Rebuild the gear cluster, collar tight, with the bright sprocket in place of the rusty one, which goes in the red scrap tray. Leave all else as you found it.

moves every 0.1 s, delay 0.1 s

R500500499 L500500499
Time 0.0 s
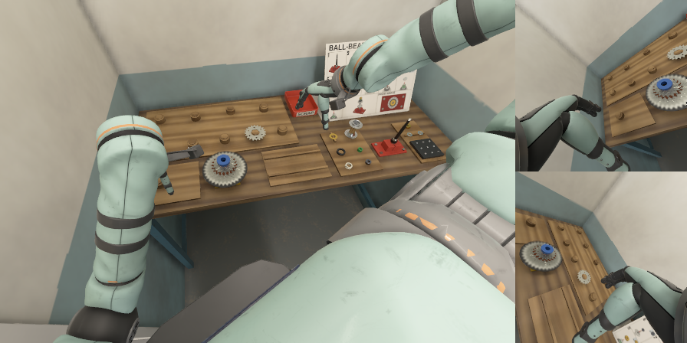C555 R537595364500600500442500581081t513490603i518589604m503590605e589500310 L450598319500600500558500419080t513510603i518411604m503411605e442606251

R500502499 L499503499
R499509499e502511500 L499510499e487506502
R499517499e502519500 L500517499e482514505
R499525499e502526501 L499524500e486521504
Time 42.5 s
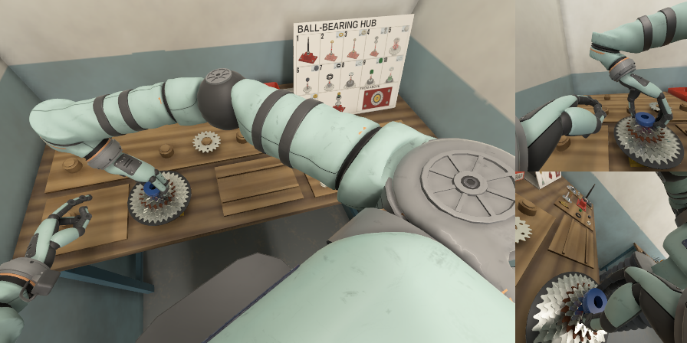C558 R445617314500600499595499467038t514513604i518564605m503564605e492559322 L427608288546571554562518423000t528435580i524408601m504466554e428618182

R501500498501506500500t499507499i500496499m500498499
R501500499501515500500t500501500i500499500m500499500
R501500499500530500500t500499500i500501500m500501500
R501500499500545500500t501498500i500502500m500502500
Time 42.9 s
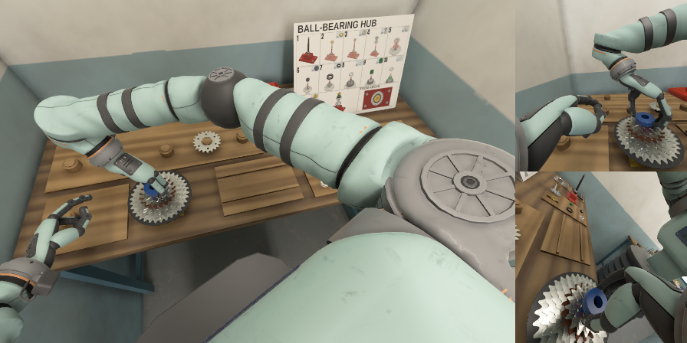C558 R445617313501600500588500452039t513512604i519564605m503564605e492559323 L427608288546571554561518423000t528435580i524408601m504466554e428618182

R501500500500551500500t501498500i500502500m500503500e527503523
R501500500500552500500t501498500i500503500m500503500
R502501500500553500500t500495500i499507500m500507500
R501500500500553500500
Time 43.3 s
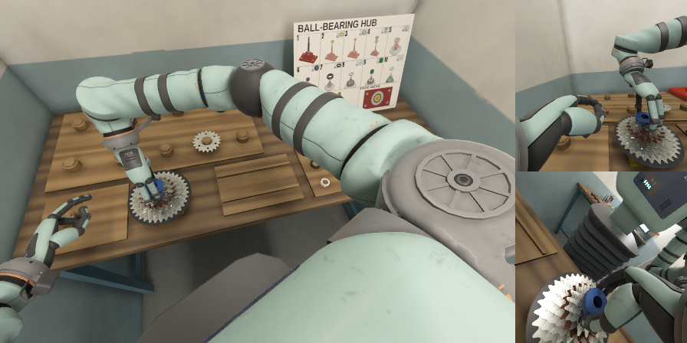C558 R445617313501600500529500404045t514510604i519567605m503567605e503560332 L427608288546571554561518423000t528435580i524408601m504466554e428618182

R501500500500552500500t499497500
R501500500500553500500e544498518
R501500500501553501500
R502500500501552501500
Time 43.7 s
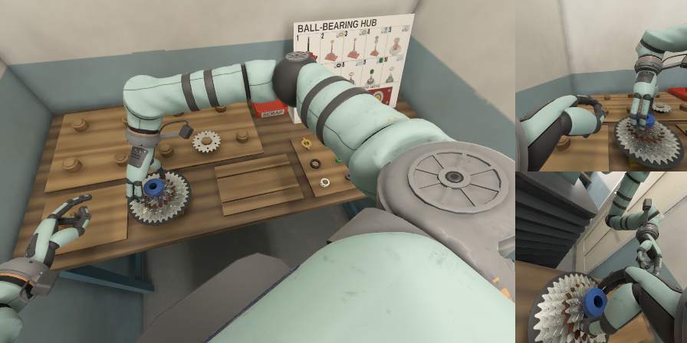C558 R445617314502600500451501413054t513506604i518572605m503572605e522562341 L427608288546571554561518423000t528435580i524408601m504466554e428618182

R502500499500550501500
R501500498500548501500
R501500497500547500500
R501500498500548500500
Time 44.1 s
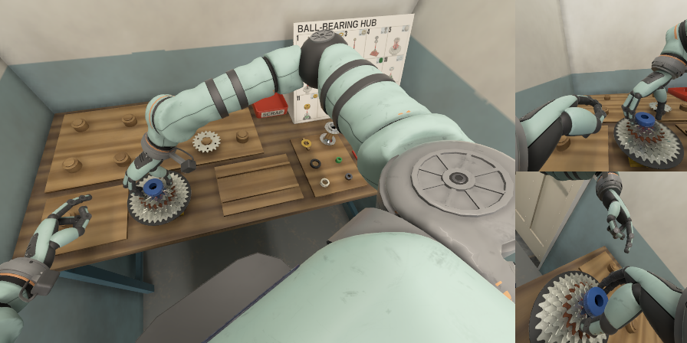C558 R446618313502600500405502470054t513506604i518572605m503572605e532554345 L427608288546571554561518423000t528435580i524408601m504466554e428618182

R500499500500550501500
R499499500501552501500
R499500500501553501500
R499500500502553500500
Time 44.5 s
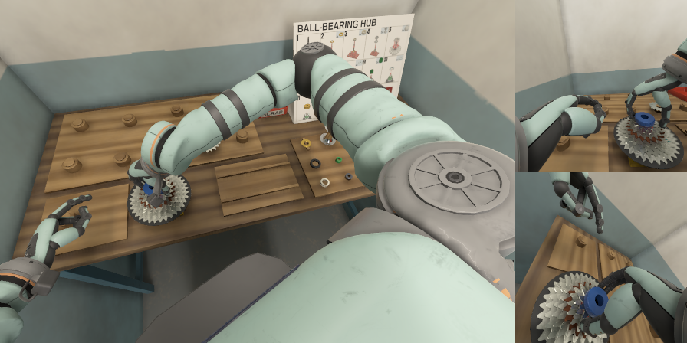C558 R445617313501600499410502544054t513506604i518572605m503572605e529559343 L427608288546571554561518423000t528435580i524408601m504466554e428618182

R500500500502539500500
R500499499502517500500
hold
hold
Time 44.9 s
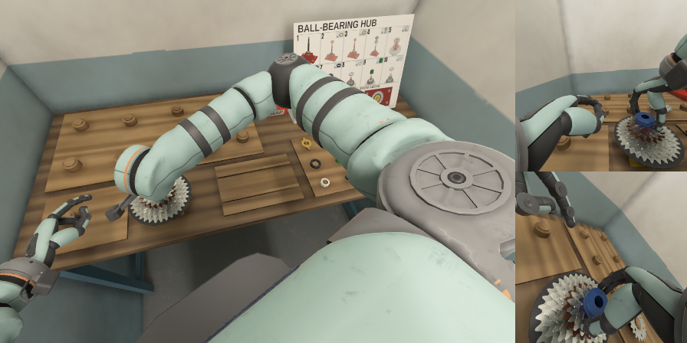C558 R445617313500600500439500579054t513506604i518572605m503572605e519562340 L427608288546571554562518423000t528435580i524408601m504466554e428618182

R501501500500499500500t500502500i500499500
R501501500500494500500t500508500i500494500m500494500
R501500500500486499500t500513500i500488500m500488500
R501500499499470499500t500513500i500488500m500488500
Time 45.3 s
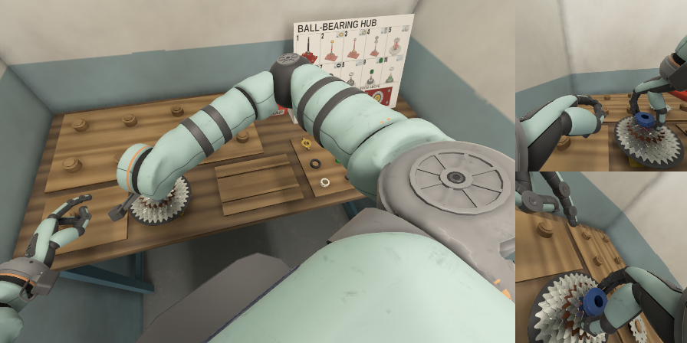C558 R445617314501600500434500575047t513510604i518569605m503570605e520562340 L427608288546571554562518423000t528435580i524408601m504466554e428618182

R501500499499456500500t500502500i500499500m500500501
R502501499499449501500t500505499i500497499m500501499
R502501499499447500500t500511498i500494499m500499499e521481508
R501501499499448500500t500512498i500491499m500497499
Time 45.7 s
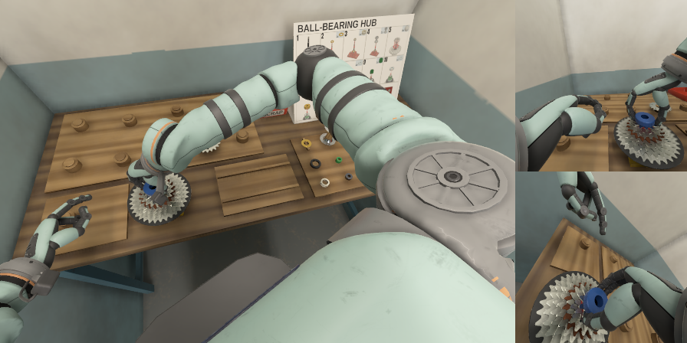C558 R445617313502600500402502518039t513515604i518567605m503566605e531560343 L427608288546571554561518423000t528435580i524408601m504466554e428618182

R501500499499451501500t500512498i500489498m501494499
R500500500499453501500
R500500500500453500500
R500499499499450500500t500513498
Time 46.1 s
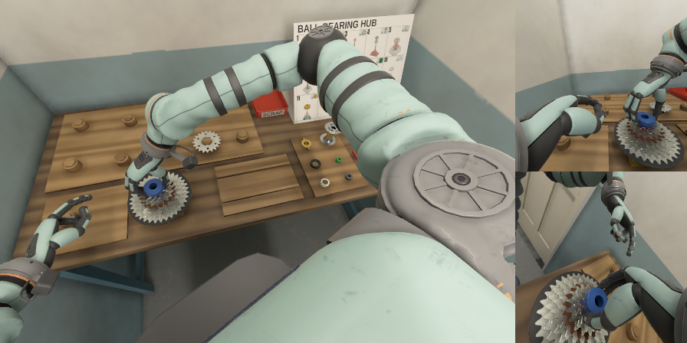C558 R445617314502600500415502447037t513515604i518565605m503565605e531553345 L427608288546571554562518423000t528435580i524408601m504466554e428618182

R500500499499448500500i499491499
R501500499499447501500
R501499498499446501500
R500499498500447500500
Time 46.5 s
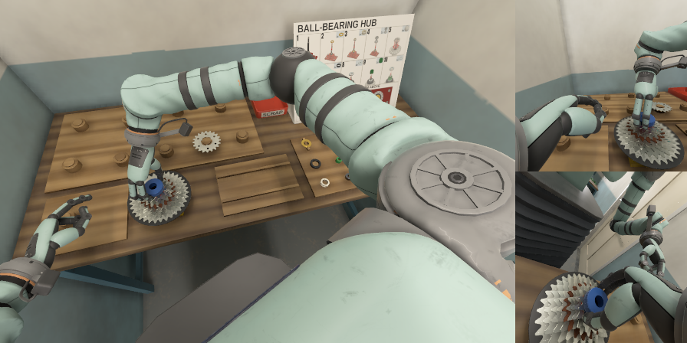C558 R445617314500600500477500403037t513515604i518565605m503565605e520560341 L427608288546571554562518423000t528435580i524408601m504466554e428618182

R500500498500447500500
R501500498500447500500
R501499498501447500500
R501499498501447500500
